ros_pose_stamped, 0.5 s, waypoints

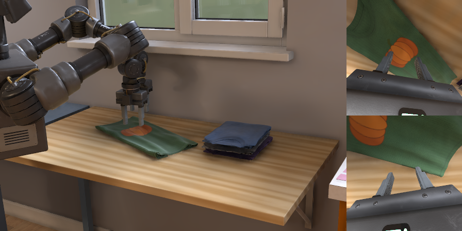R 500 50 102, 0 0 -100, 64 -77 0, 56. L 592 209 101, 0 0 -100, 64 -77 0, 56. Base. Camera -130 -1582 662, 42 86 -30, 89 -45 -4
right_pose: {position: {x: 0.5000, y: 0.0500, z: 0.1018}, orientation: {x: 0.941, y: 0.339, z: -0.002, w: 0.001}}
right_gripper: {position: 0.0564}
left_pose: {position: {x: 0.5923, y: 0.2086, z: 0.1012}, orientation: {x: 0.941, y: 0.340, z: -0.001, w: 0.001}}
left_gripper: {position: 0.0564}
base: {forward: 0.0000, left: 0.0000, turn_left: 0.000}

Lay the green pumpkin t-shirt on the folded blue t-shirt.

right_pose: {position: {x: 0.4967, y: 0.1188, z: 0.0648}, orientation: {x: 0.996, y: 0.093, z: -0.002, w: -0.001}}
left_pose: {position: {x: 0.6476, y: 0.1560, z: 0.0641}, orientation: {x: 0.995, y: 0.098, z: -0.001, w: 0.001}}
base: {forward: 0.0000, left: 0.0000, turn_left: -0.001}
